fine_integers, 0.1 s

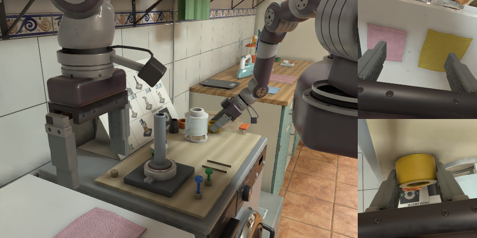R 488 -420 887, 65 28 -71, -39 92 1, 57. L 364 372 1131, 0 0 -100, 0 100 0, 94. Base. Camera 86 666 1339, 43 -83 -35, -89 -46 2
48845,-41951,88683,-4680,23220,2020,5659,36399,37241,113110,0,-31394,12,9400,0,0,0

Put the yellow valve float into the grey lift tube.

48824,-41956,89322,-4630,23234,1997,4662,36406,37229,113114,0,-31404,18,9400,6,11,1
